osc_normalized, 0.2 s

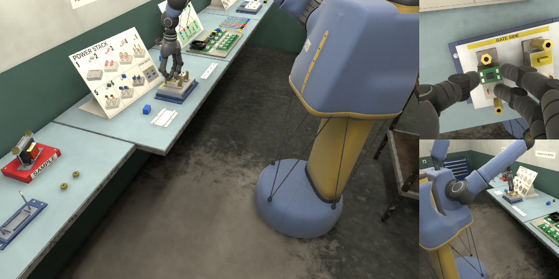R 784 -116 929, 5 -5 -100, -67 -74 0, 21, tips 0 -23 177, 15 23 178, -15 17 177. Base. Camera 751 1184 1579, -10 -77 -63, -99 11 3

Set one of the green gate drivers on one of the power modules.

[0.001, 0.004, -0.028, 0.000, 0.000, 0.000, 0.95, 0.000, 0.038, -0.012, 0.000, -0.028, -0.010, 0.000, -0.028, -0.013, 0.000, 0.000, 0.000]
